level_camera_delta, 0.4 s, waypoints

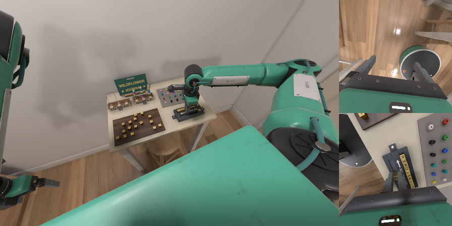R 97 484 391, 1 100 0, -16 0 99, 13. L -503 526 15, 0 100 0, 91 0 41, 110. Base. Head -24 53. Camera 560, 0 80 60, 100 0 0

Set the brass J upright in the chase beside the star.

R561507519500479500487 L500500500500500500500 B500500500
